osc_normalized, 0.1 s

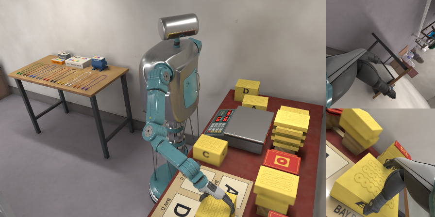R 489 -599 926, 7 0 -100, 100 -2 7, 96, tips 15 -25 116, 21 117 118, 4 117 119. L -379 236 740, -92 2 39, 39 1 92, 96, tips 15 12 123, 21 -106 124, 4 -106 125. Base. Camera 692 -1351 1933, -42 73 -54, 89 46 -7

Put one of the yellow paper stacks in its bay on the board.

[0.007, 0.000, -0.005, -0.002, 0.012, 0.000, -1.00, 0.000, 0.000, 0.000, 0.000, 0.000, 0.000, 0.000, 0.000, 0.000, 0.000, 0.000, 0.000, 0.000, 0.000, 0.000, -1.00, 0.000, 0.000, 0.000, 0.000, 0.000, 0.000, 0.000, 0.000, 0.000, 0.000, 0.000, 0.000]
